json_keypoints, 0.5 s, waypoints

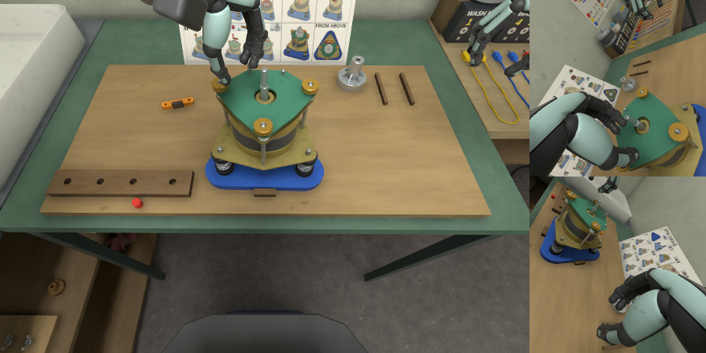R 495 -303 1024, 0 1 -100, 59 81 1, 29, tips 12 18 105, 20 60 105, 6 60 105. L 465 32 1040, 0 -1 -100, -78 63 0, 29, tips 13 -18 105, 20 -60 105, 5 -60 105. Base. Head 0 46. Camera 202 -1 1238, 49 0 -87, 0 -100 0
{"right": {"points": [494.9, -304.1, 1143.5, 480.5, -323.4, 1023.4, 509.4, -283.4, 1023.7], "thumb": [12.2, 18.2, 104.8], "index": [19.9, 59.8, 105.1], "middle": [5.7, 60.2, 105.3]}, "left": {"points": [465.7, 33.2, 1159.6, 446.0, 47.5, 1039.5, 484.2, 16.7, 1039.6], "thumb": [13.1, -18.4, 104.6], "index": [20.2, -60.3, 105.1], "middle": [5.5, -59.8, 104.8]}, "base": [0.0, 0.0, 0.000], "head": [0.000, 0.799]}

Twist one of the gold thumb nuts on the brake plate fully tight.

{"right": {"points": [495.0, -304.2, 1143.5, 480.6, -323.4, 1023.4, 509.4, -283.5, 1023.6], "thumb": [12.3, 18.1, 104.8], "middle": [4.9, 59.9, 105.2]}, "left": {"points": [487.3, 49.5, 1157.1, 463.5, 47.4, 1037.1, 512.1, 51.2, 1037.2], "thumb": [13.5, -18.9, 104.3], "index": [20.3, -60.3, 105.1], "middle": [5.5, -60.0, 104.8]}}
